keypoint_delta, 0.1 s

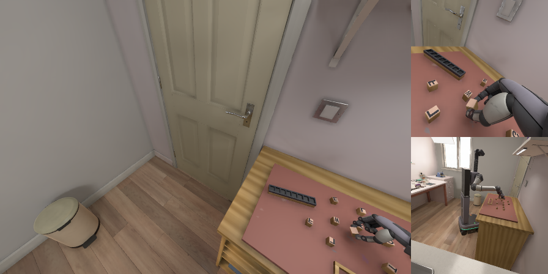R 474 515 156, -38 91 13, 31 0 95, 10, tips 13 23 105, 13 53 106, 6 37 60, -8 34 53. Base. Head 0 40. Camera 1441, 0 64 77, 100 0 0

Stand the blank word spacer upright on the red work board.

R518523467472483516470483508t500502499i500498500m499500501r500499500 B500500500 E500500
